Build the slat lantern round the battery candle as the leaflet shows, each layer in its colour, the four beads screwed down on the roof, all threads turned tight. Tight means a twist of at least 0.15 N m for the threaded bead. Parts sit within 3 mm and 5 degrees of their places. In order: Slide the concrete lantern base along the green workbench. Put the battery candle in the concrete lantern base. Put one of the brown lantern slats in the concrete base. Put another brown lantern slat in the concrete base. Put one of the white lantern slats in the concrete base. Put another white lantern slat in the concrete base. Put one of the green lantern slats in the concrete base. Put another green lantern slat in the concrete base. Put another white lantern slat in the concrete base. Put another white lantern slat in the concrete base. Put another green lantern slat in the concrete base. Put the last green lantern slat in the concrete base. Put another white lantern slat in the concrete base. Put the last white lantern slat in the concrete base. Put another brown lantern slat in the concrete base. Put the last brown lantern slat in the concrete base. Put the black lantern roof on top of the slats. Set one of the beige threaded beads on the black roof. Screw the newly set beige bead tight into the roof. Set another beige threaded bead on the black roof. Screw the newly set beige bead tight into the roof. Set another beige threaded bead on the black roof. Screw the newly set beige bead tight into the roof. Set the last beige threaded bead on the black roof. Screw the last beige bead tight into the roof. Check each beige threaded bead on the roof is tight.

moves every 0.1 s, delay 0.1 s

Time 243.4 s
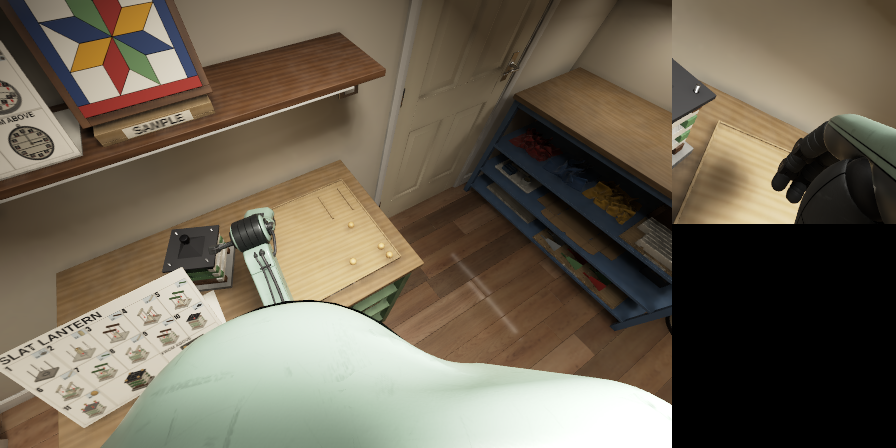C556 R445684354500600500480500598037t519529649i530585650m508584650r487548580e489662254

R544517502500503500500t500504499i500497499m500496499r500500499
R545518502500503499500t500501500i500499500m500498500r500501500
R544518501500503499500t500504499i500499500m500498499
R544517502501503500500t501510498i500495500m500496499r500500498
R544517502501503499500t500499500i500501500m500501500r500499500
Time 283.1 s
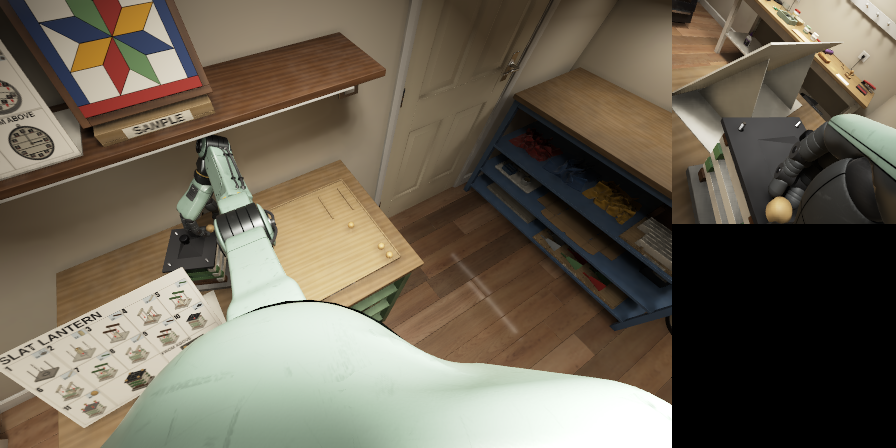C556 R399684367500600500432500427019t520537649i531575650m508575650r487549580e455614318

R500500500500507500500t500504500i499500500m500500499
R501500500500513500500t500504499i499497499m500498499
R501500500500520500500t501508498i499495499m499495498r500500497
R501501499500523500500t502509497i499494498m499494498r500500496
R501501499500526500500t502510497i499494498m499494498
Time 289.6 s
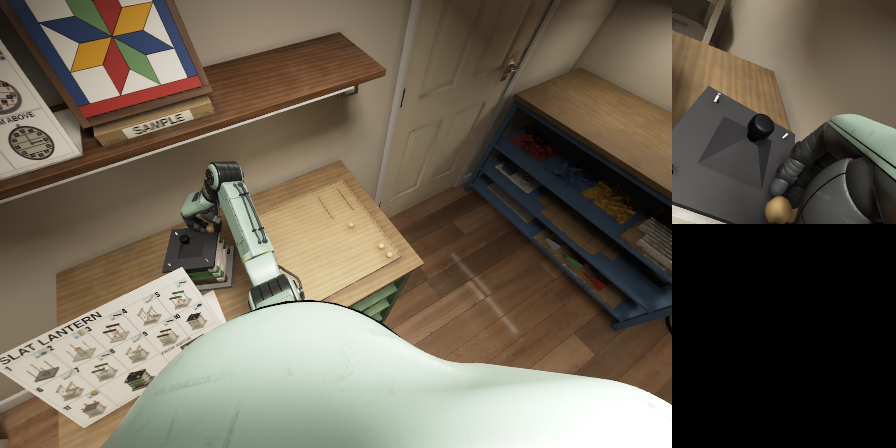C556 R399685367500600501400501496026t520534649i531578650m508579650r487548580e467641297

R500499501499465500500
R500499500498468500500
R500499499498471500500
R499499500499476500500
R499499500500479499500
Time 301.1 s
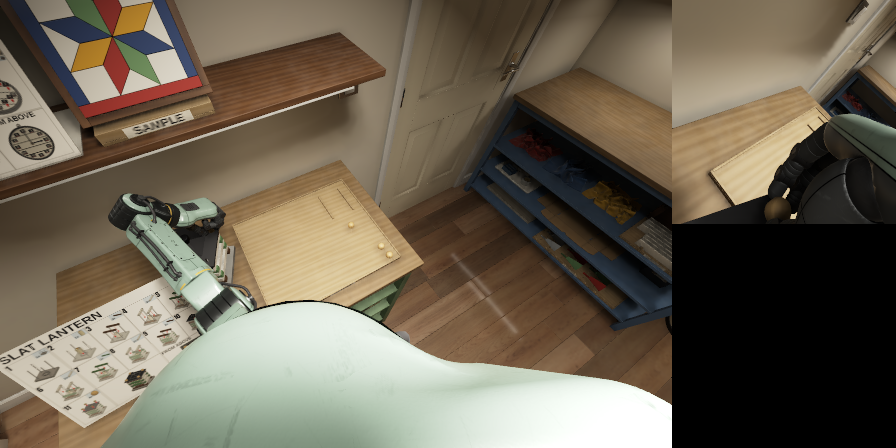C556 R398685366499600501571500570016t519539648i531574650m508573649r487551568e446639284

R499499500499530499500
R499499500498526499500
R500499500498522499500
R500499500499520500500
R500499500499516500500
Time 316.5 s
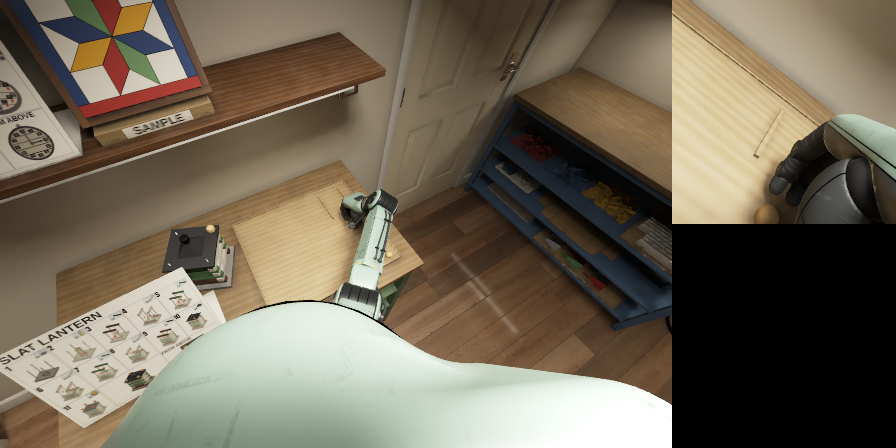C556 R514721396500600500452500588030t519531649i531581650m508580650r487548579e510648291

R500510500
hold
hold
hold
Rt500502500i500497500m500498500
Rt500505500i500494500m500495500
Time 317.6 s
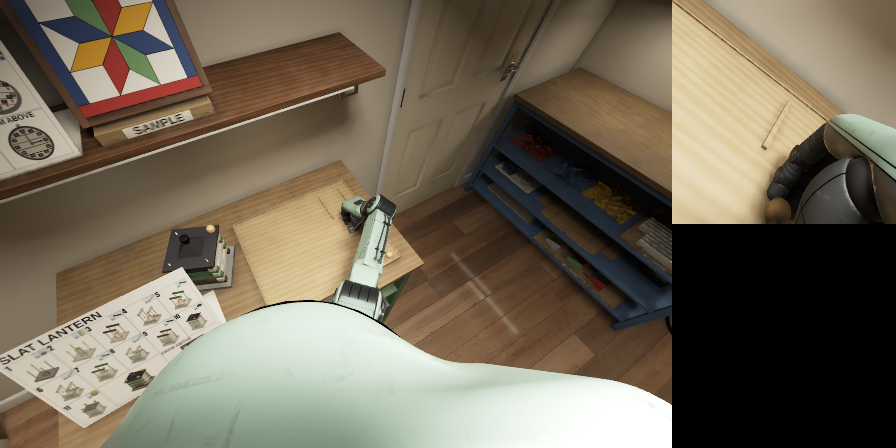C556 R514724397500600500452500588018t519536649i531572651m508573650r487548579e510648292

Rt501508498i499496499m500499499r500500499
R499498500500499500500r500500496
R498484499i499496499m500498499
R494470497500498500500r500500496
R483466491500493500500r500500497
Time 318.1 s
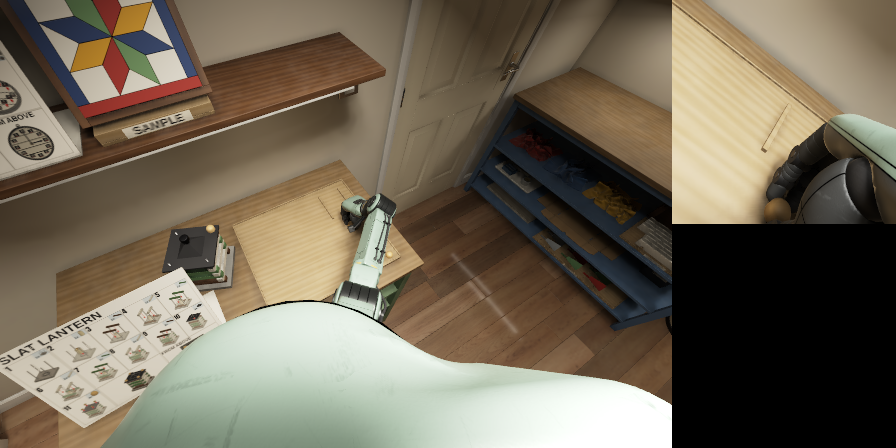C556 R514722396500600500451500587017t519536649i531572651m508573650r487548576e510648291

R472470486500488500500t501508498i499495498m500497499r500500497
R463477482500485500500r500501497
R457483479499483500500t502509498r500501497
R455486478499482500500r500501497
R455486478499482501500r500501497
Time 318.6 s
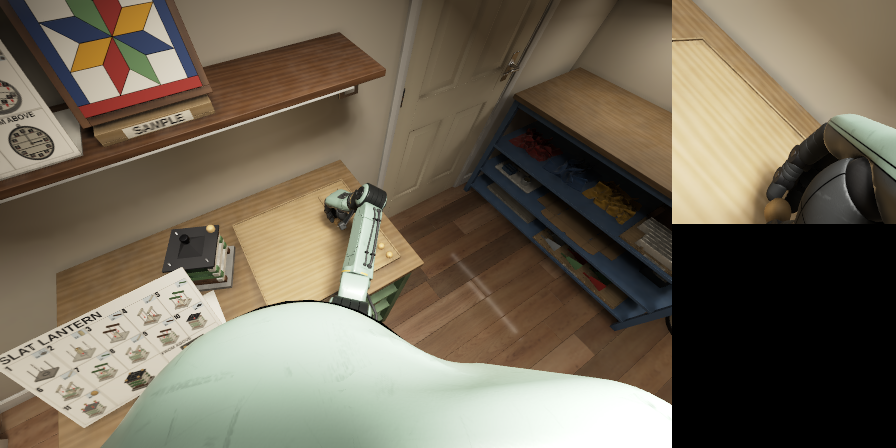C556 R495706387501600501430500572017t519537649i531572650m508573650r487549571e503653283

R456486478499482501500
R456486477499482501500
R455486477499482501500r500502499
R455487478499482501500
R455487478499482501500
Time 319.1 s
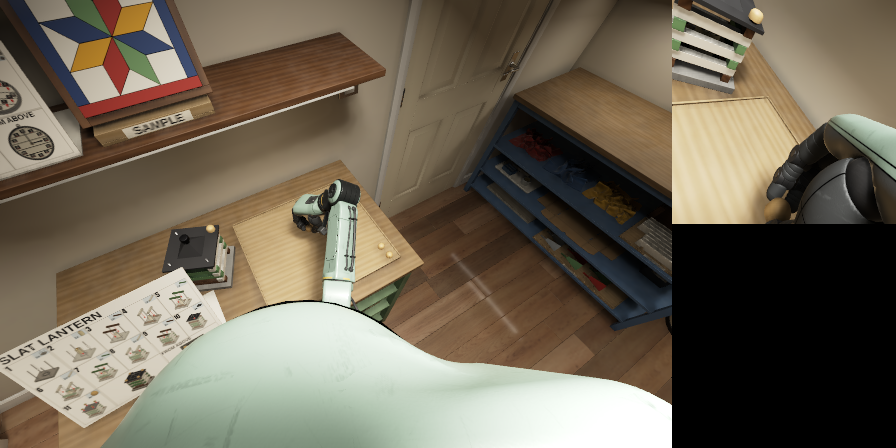C556 R471698374501600501410500544017t519537649i531572650m508573650r487551568e496655280

R455486477499482500500
R455486477499482500500
R455486478499482501500
R455486478499482501500
R456486478499482501500
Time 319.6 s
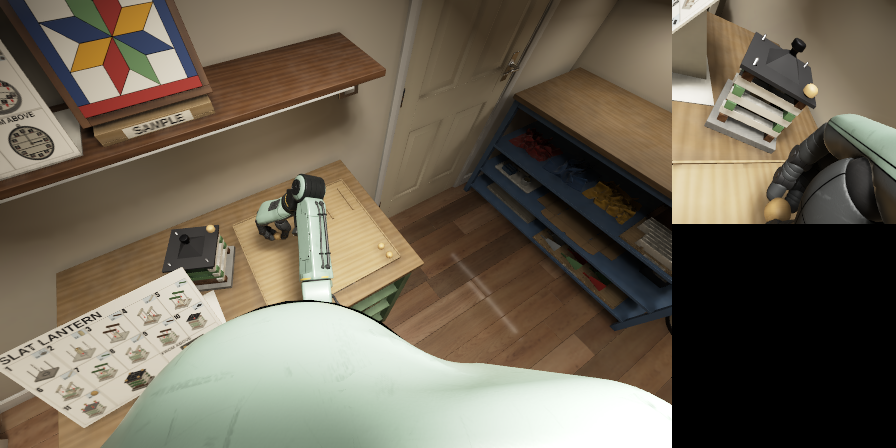C556 R449691363501600501401501515017t519537649i531572650m508573650r487552567e490654281

R455486477499482501500
R455485477499482501500
R456486478500482500500
R456486478500482500500
R455486478499482501500
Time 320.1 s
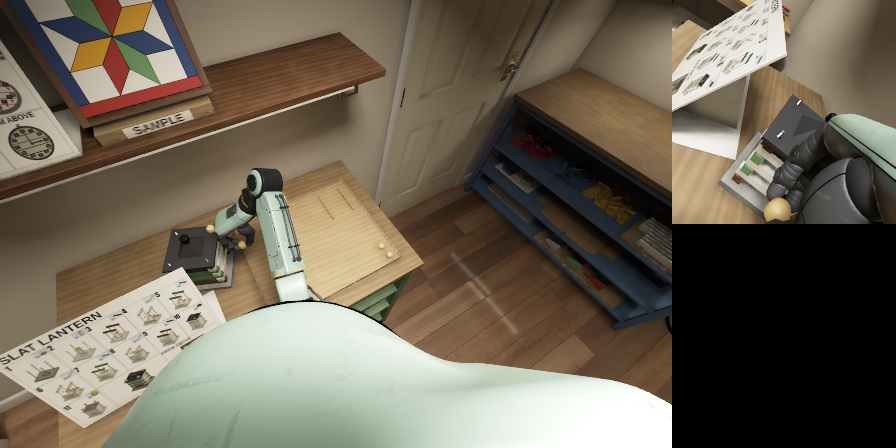C556 R424683351501600501402501480017t519537649i531572650m508573650r487552567e480652284

R457487479499483501500
R465494482499486501500
R474500486499489501500
R486501493500494501500
hold
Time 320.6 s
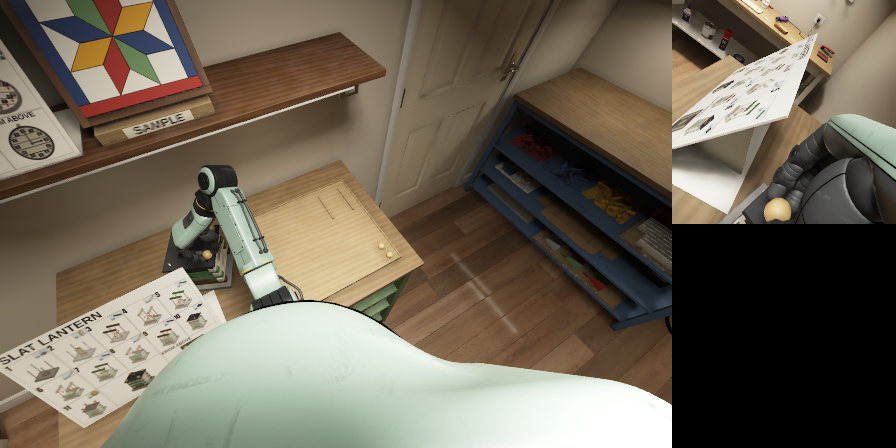C556 R404679340501600500412501453017t519537649i531572650m508573650r487552567e468647288

hold
hold
R500503499
R500506499499500500500
R500506499
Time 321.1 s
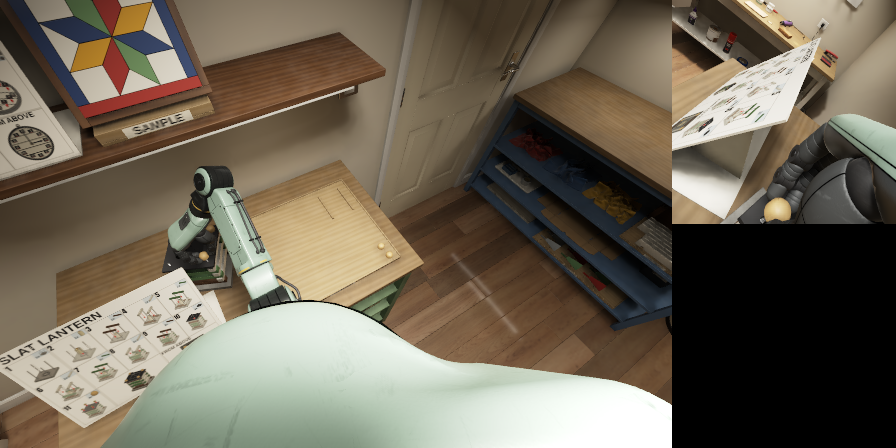C556 R402680339500600500413500451017t519537649i531572650m508573650r487552567e468647287

R500505500
R500504500
R500503500
hold
R500502500
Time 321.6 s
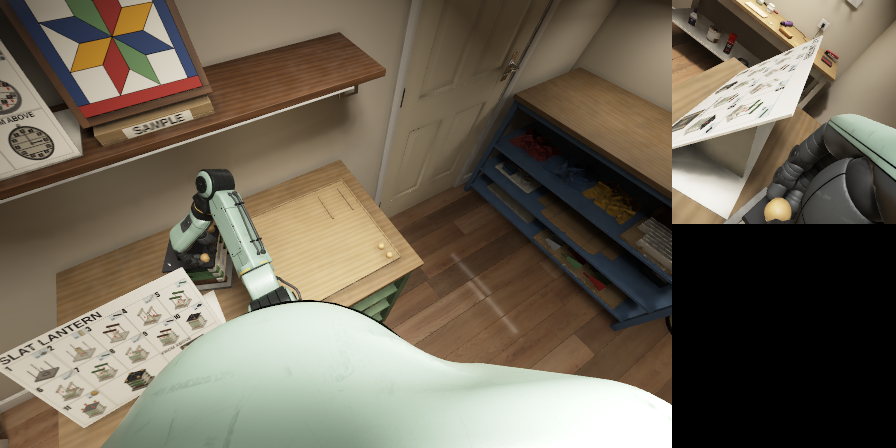C556 R402682339500600500413500451017t519537649i531572650m508573650r487552567e468647287

hold
hold
R501503500t502510497i499494498m499496498
R501505500501503500500t503513497i499492498m499494498
R500504500501518500500
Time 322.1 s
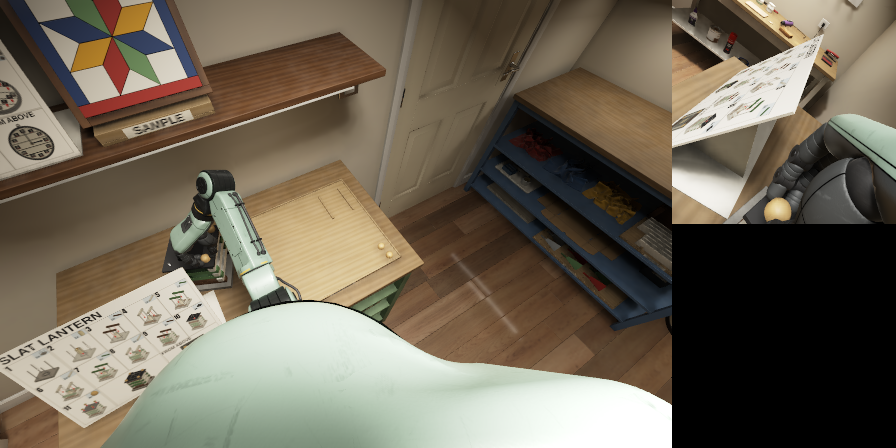C556 R402683340500600500412500452016t519537648i531572650m508573650r487552567e469648286

R500501500500533500500t502512497m500494498
R501500499500538500500
R501500499500539500500
R501500499500538500500
R500500499501536500500
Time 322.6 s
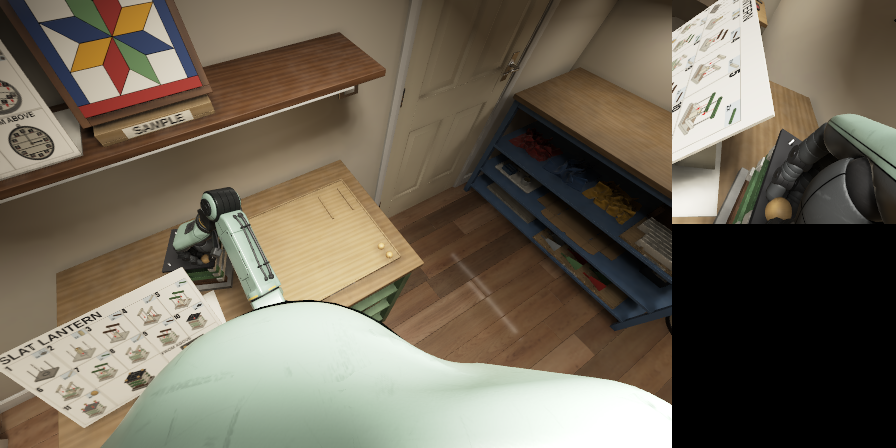C556 R402684339500600499401500513014t519539648i532572651m508572650r487552567e476656271

R500500499501534500500
R501500499501533500500
R500500500501532500500
R500500500501532500500
R500500500500532500500
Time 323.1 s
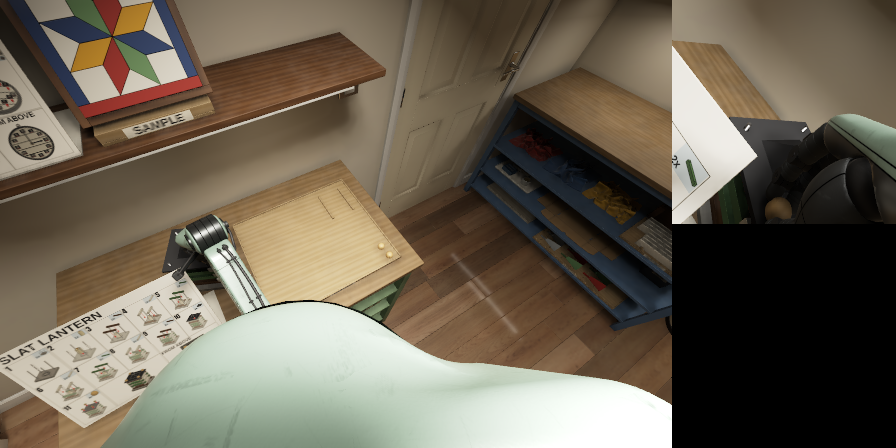C556 R402684339500600500424500565014t519538648i532571651m508572650r487552567e478659261

R500500500500529500500
R500500500501517500500
hold
hold
Rt502509498i498494498m500496498
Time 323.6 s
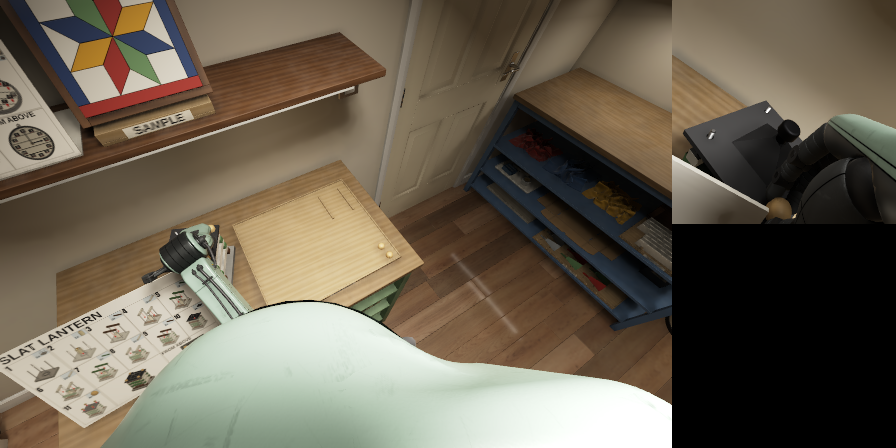C556 R402684339499600500456499590014t519538648i532571651m508572650r487552567e477660258

R500500500500499499500t501503499i499498499m500499499
R500500500500496499500t500499500i500501500m500501500
R501500500500491500500
R501500500499481500500i500501500m500501500
R500500500499472500500t500499500m500501500
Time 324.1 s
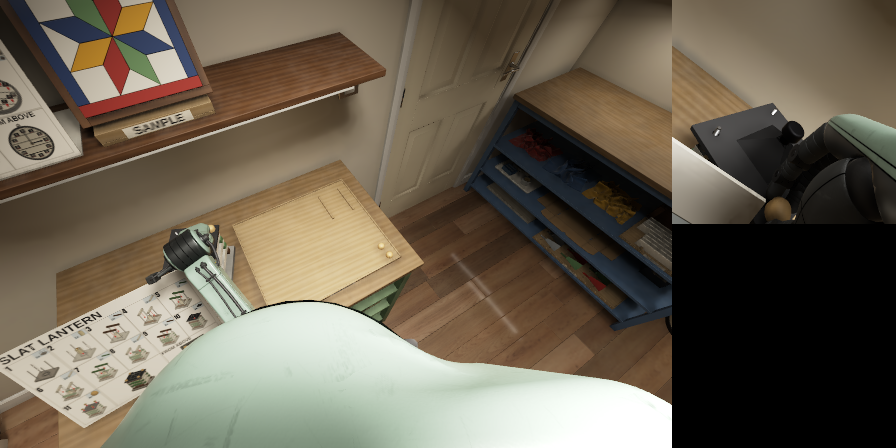C556 R402684339500600500442500581018t519537649i532574651m508574650r487552567e478659259

R500500501500468500500t500497500i500502500m500503500
R501500501500467500500t500495500i500504500m500505500
R501500500500466501500t500497500m500504500
R500500500499464501500t500499500m500501500
R500499501499463500500t500502500i499502499r500498505
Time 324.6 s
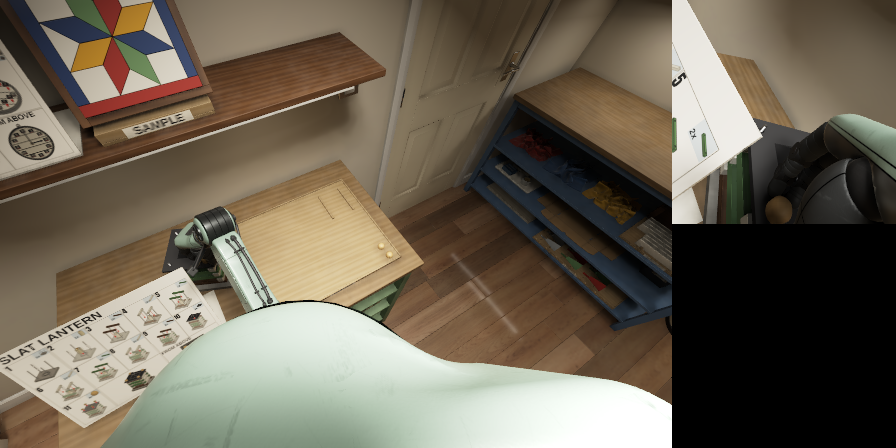C556 R402684339500600501404500529027t519532649i532578651m508578650r487552567e477657268

R500499501499461500500i499501499r500497508
R500500501499459500500t500501500r500497508
R500500501499459500500i500499500r500499506
R500500501499458499500r500500504
R500499501500460499500r500500503
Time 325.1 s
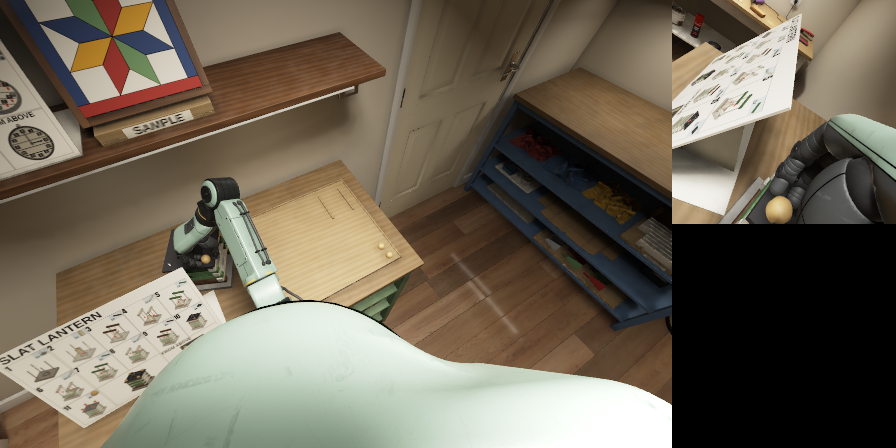C556 R403684340500600501412500452025t519534649i531578650m508578650r487549578e469648286

R499499500499476500500
hold
R501499499500499499500
hold
hold
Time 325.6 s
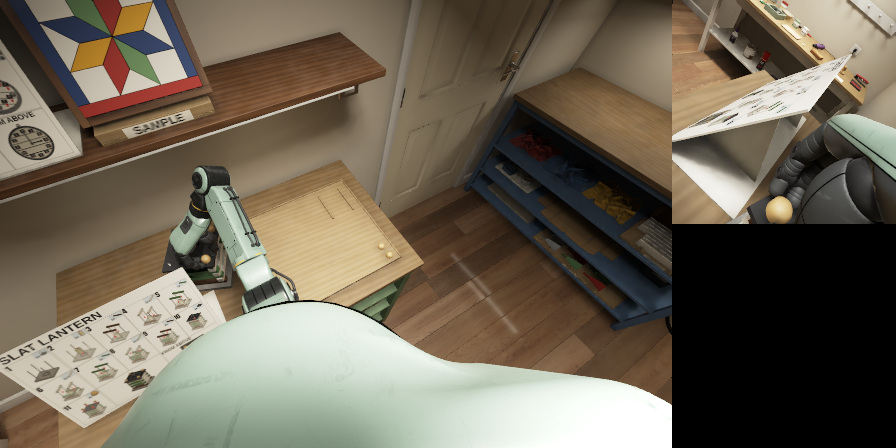C556 R402684340500600500425500434025t519534649i531578650m508578650r487549580e465644291

hold
hold
R499501501
hold
hold
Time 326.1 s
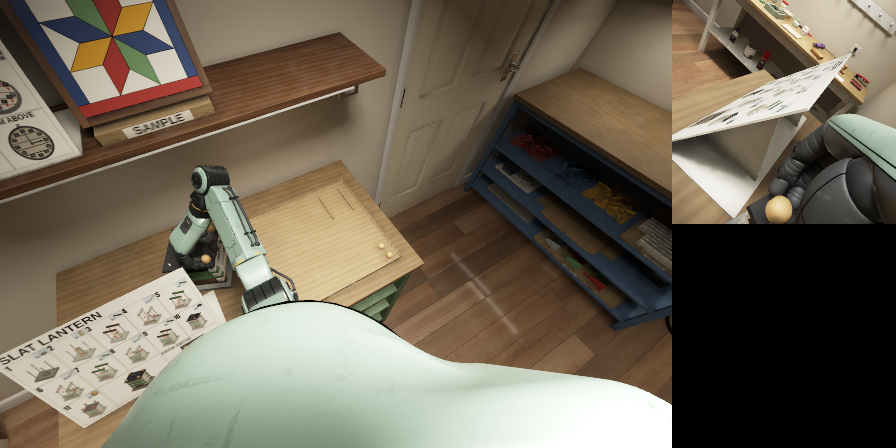C556 R402684340500600500425500434025t519534649i531578650m508578650r487549580e465644292

R500500500500501500500t500502500i500499500m501499500
Rt500505500i500495500m501495500
R501500499500503500500t500505500m500495500
R501500499500509500500t500505500i500495500m500495500
R501500500500523500500t501503499i500499499m500499499
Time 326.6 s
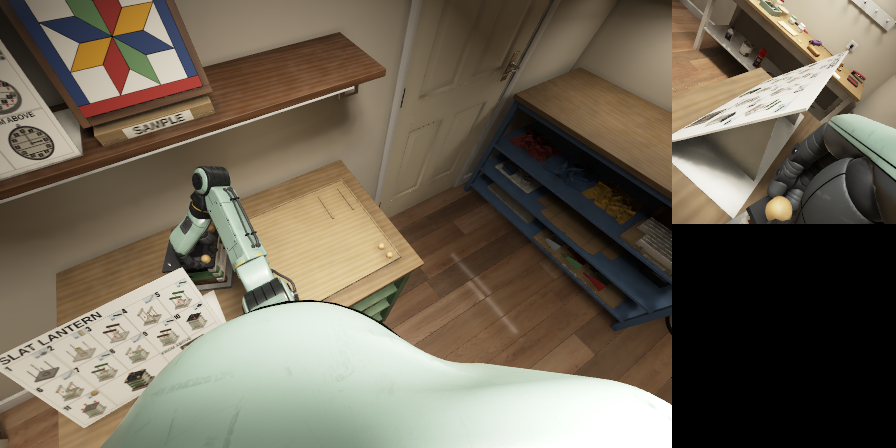C556 R402684340500600500420500440018t519537649i531574650m508575650r487549580e466645290

R501500500500536500500t501508498i499498499m500497498r500500498
R501500499501542501500t502512496i499495498m499494497r500500496
R501500499501542501500
R500500499500541500500i499493498m500493498r500500496
R499500499500540500500m500494498r500500497
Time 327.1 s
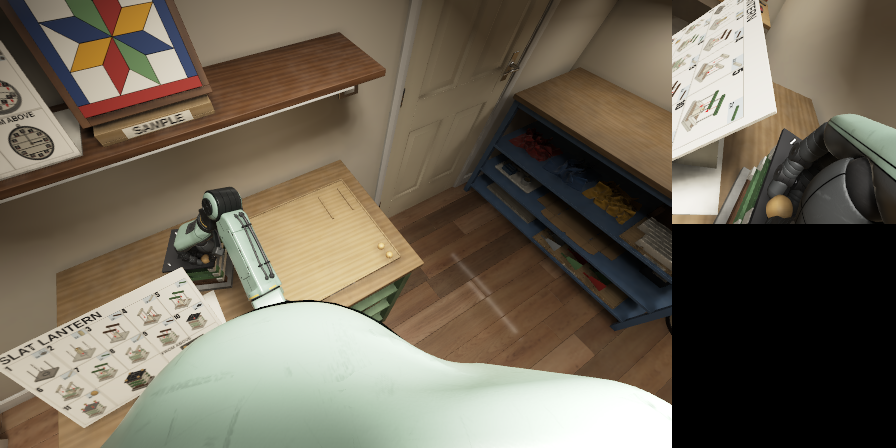C556 R403684340500600500400500504015t519540648i531574650m508574649r487549576e474654276

R500500499501538500500r500500497
R500500499501536500500t502511497r500501497
R500500499501534500500
R500500499501533500500r500501497
R500500499501533499500
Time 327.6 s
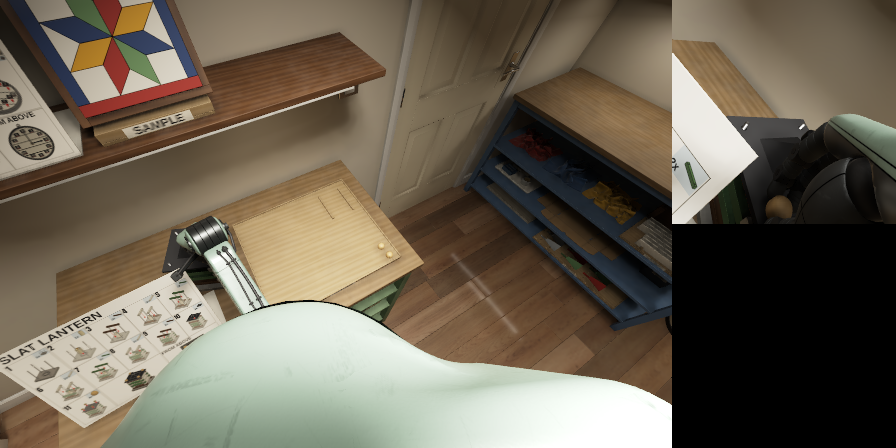C556 R403684339500600500427500568014t519540648i531574650m508573649r487550571e479659262

R500499500501531499500r500501497
R500499500500519500500
R500499500500506500500
Rt501509498i498495499m500496499r500501499
Rt501507498m500497499
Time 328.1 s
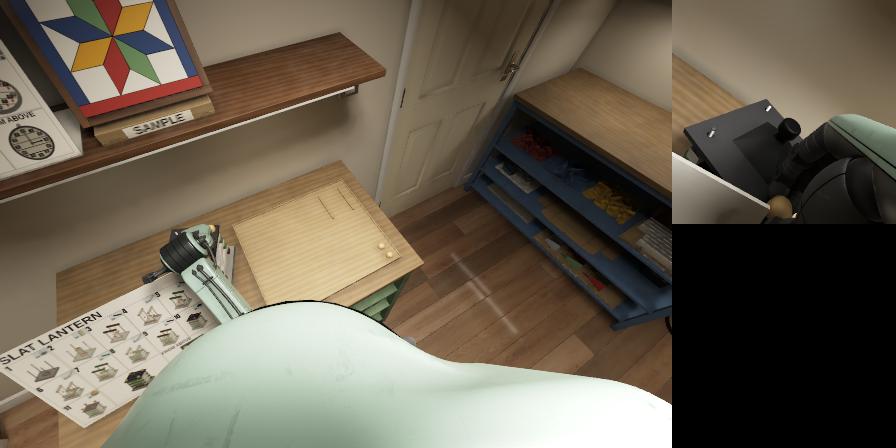C556 R403684339500600500456500590015t520539648i531574650m508573649r487551567e477660258

Rt501506499i499496499m500498499
Rt500502499i500499499m500499499
R500500500500498500500t500500499i501500500m500500499r500499501
R500500500500496500500t500500499i500501500m500501500
R500500500500492500500t500499500i500501500
R500500500500481500500m500501500
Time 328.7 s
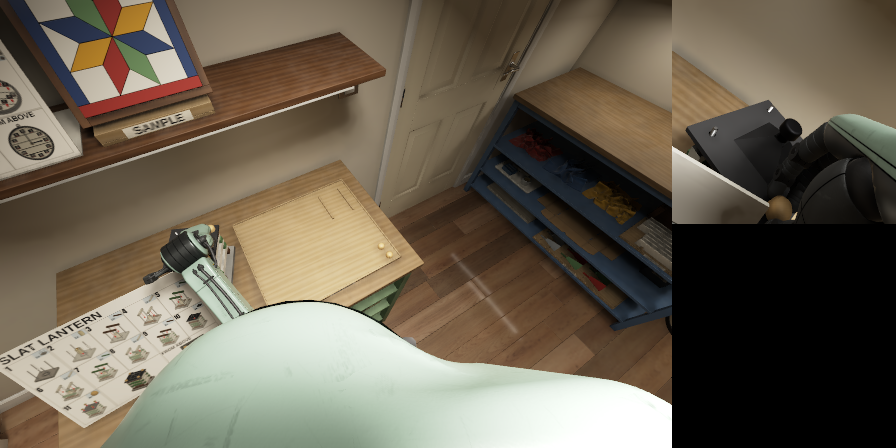C556 R402684339500600500453500589017t519538648i532575650m508573649r487551568e477660258

R500500500500472500500t500498500i500503500m500503500
R501500501500468500500t500498500m500503500
R501500501500466500500i500501500
R500500501499465500500r500499504
R500500501499465500500i499500500m500501500r500499506
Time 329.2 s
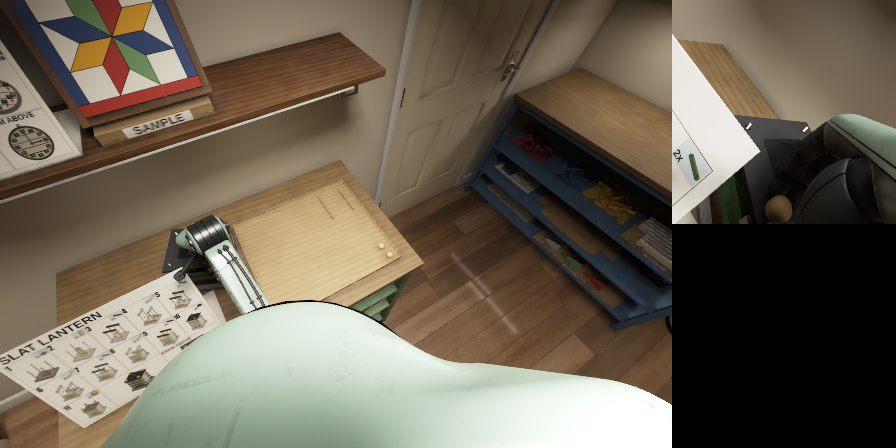C556 R403684339501600501416500554023t519535648i531578650m508577650r487551568e478659263

R500500501499463500500r500499507
R500500501499461500500r500499507
R500499501499460500500r500499505
R500499501499459500500
R500500501499457500500r500500502
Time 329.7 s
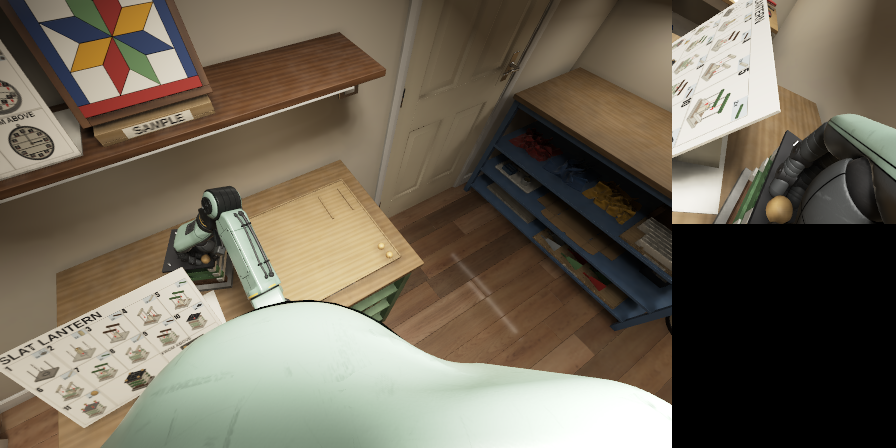C556 R402684340500600501403500476024t519535648i530578650m508578650r487548578e471651282

R499500500499460499500r500500501
R499499500499476499500t500499500
R500499500499492499500
hold
hold
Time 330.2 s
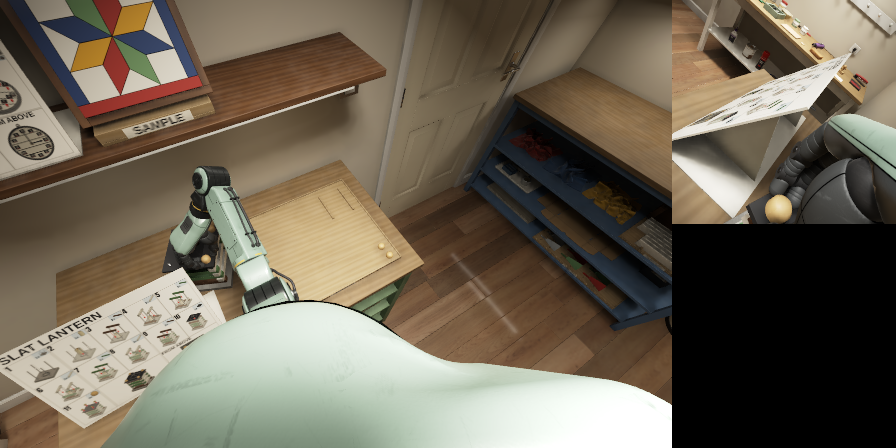C556 R402684340500600500425500434025t519534648i530578650m508578650r487548580e465644291

hold
R500500500500501500500i500498500m500499500
R500500500500502500500t500504500i500495500m500496500
R500500500500503500500m500496500
R501500500500508500500i500499500m500496500
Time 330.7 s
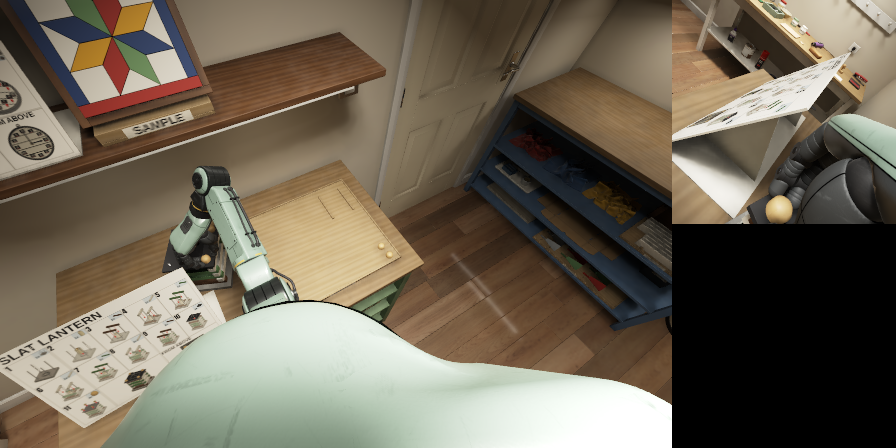C556 R403684340500600500424500435022t519535648i530576650m508577650r487548580e465644291

R501500500500523500500t500498501i500499500m501500500
R501500499500536500500t501503499i500496499m500498499r500500499
R501500499501542500500t501508498i499494498m500496498r500500497
R501500499501543500500t501512497i499493498m499494498r500500496
R501500499501541501500t501509498r500500496
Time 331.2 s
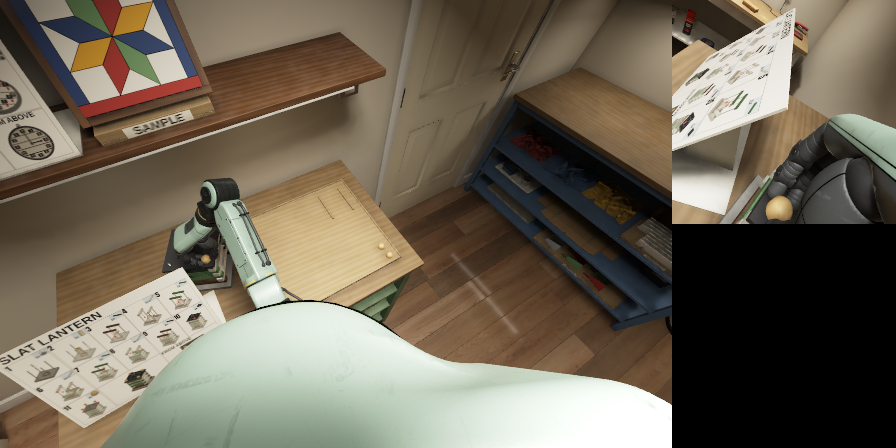C556 R403684339501600500402501480017t520539648i531574650m508574650r487548578e472652280

R500500500501539501500t501509498i499492498m500494498r500500497
R500500500500538500500r500500497
R501500500500536500500t501509497r500500497
R501500500501534500500r500501497
R501500500501534500500r500501497
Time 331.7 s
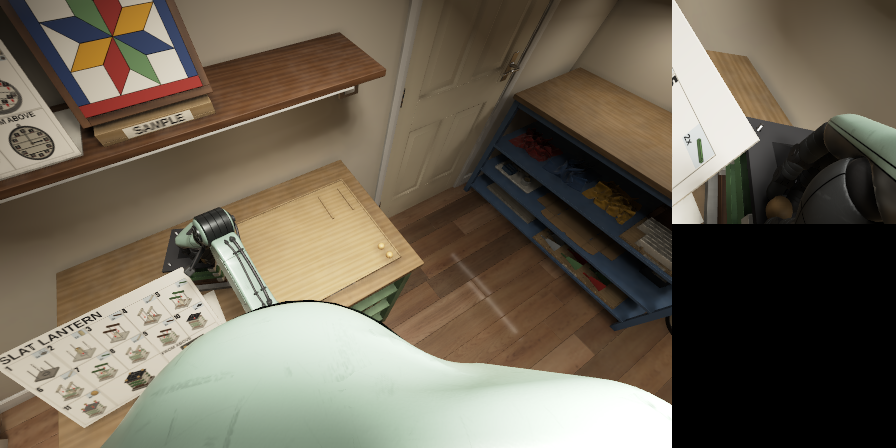C556 R403684339500600499419500558015t520539648i532573650m508573649r487549572e479659262

R501500500501534500500
R501500500500531499500r500501497
R501500500500518499500
R501500500501506500500
Rr499502499
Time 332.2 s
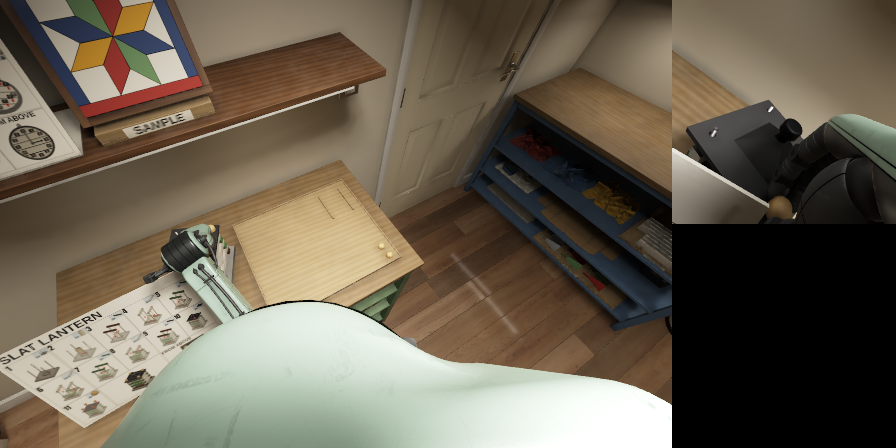C556 R403684339500600500456500590015t520539648i532573650m508573649r487550568e478660258

hold
Rt500507498i499495498m500497499r500501500
R501500501499499499500t500502500i499498500m500499500r501499500
R500500501499498499500t500499500i500501500m500501500
R500500501500495500500r500499500
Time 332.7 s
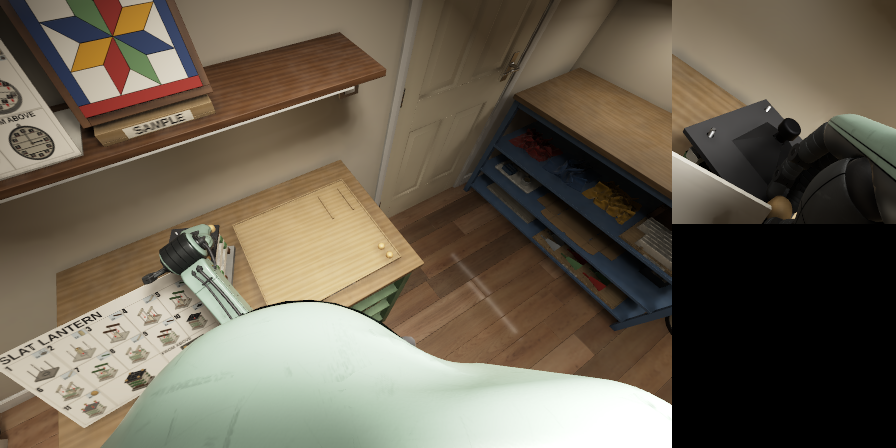C556 R403684339500600500456500590016t520538648i532573650m508573650r487551567e477659259

R500500501500491500500i500501500m500501500
R500500500500481500500t500499500i500501500m500501500
R500500500500472500500t500498500i500503500m500503500
R500500501499468500500i500502500
R500500501499466500500
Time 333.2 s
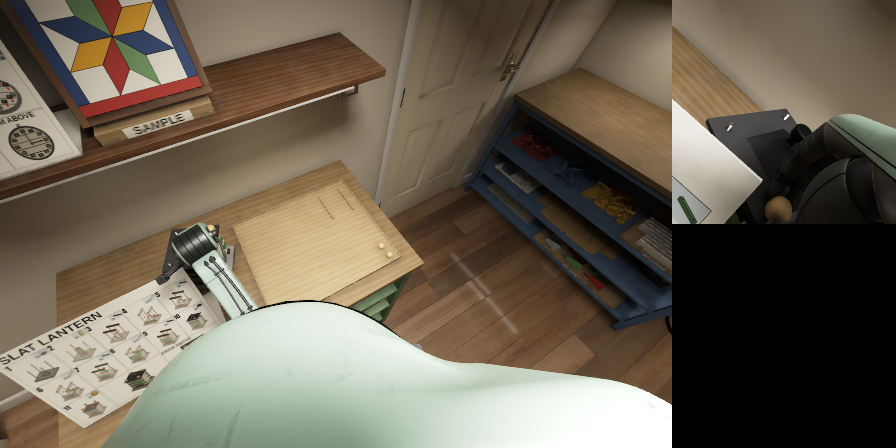C556 R402684339501600501433500574020t520536648i532575650m508575650r486551567e478659260

R500500501500465501500i500502500m500501500r500499504
R500500501500464501500i499502500m500501500r500499506
R500499500499463500500m500501500r500499508
R500499500499461500500r500499507
R500500501499459500500t500499501r500499506
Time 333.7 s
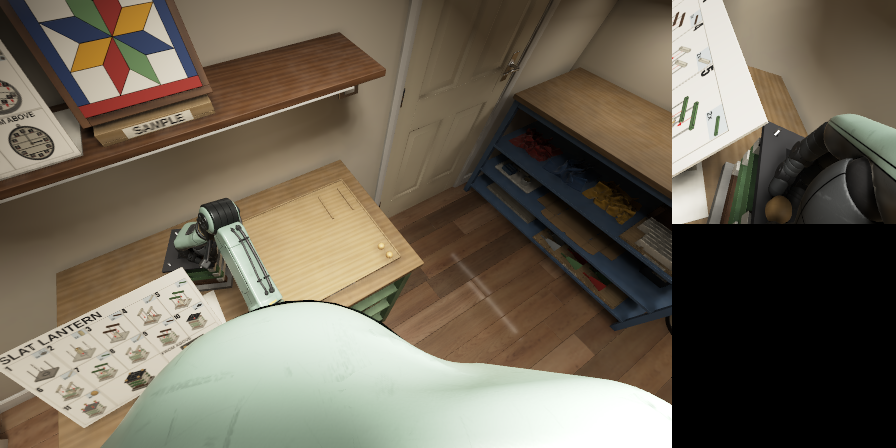C556 R402684340500600501400500507024t520535648i531579650m508578649r487549575e475655275

R500500501499458500500
R500499501499458500500
R500499500499460499500
R499499500499475499500
R499499500499492500500
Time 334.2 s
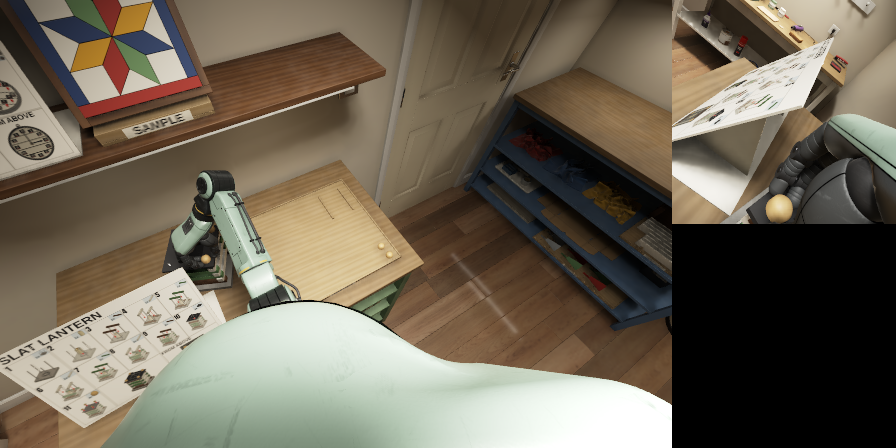C556 R402684340500600501423500436025t520534649i531579650m508578649r487548579e465644291

hold
hold
hold
R500500500
Rt500504500i500495500m500497501
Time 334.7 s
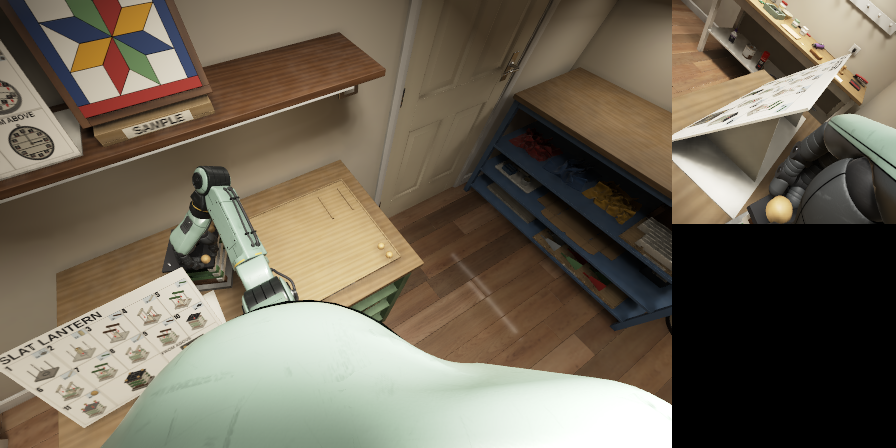C556 R402684340500600500424500434025t520534649i531579650m508578649r487548579e465644291

Rt500506500i500494500m500496501
R501500500500502500500t500506500i500494500m500495500
R501500500500505500500t500501499i500498499m500498499
R501500500500515500500t500505498i499496498m500497498
R501500500500530500500t501510497i499494498m500495497r500500497
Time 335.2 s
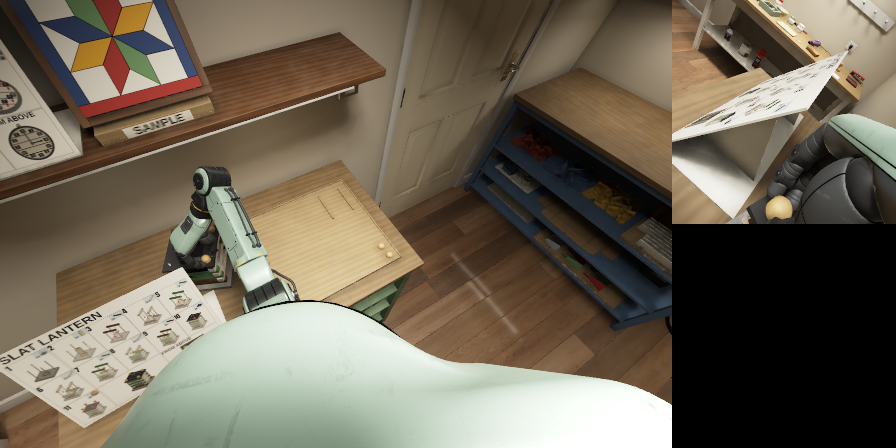C556 R402684340500600500420500440018t520538649i531574650m508575650r487548579e467646289

R501500499500540500500t501513496i499493498m500494497r500500496
R501499499501543500500i499493498
R500500499501542500500t502511497r500500497
R500500499501540500500m499494498r500500497
R500499499501538500500i498493498r500500497
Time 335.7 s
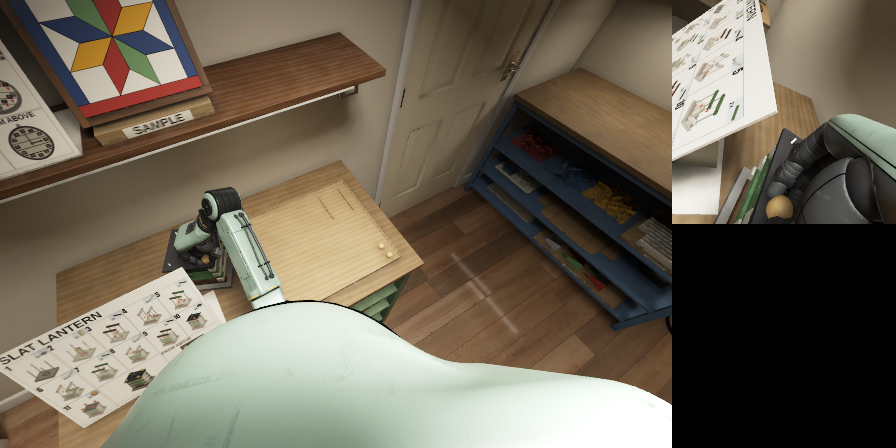C556 R403685340501600500401501512015t519540648i531573650m508574649r487549574e476656270

R500499499501537500500r500501497
R500500500501536500500
R500500500501534500500r500501497
R500499500500533500500
R500500500500533500500t502511497r500501497
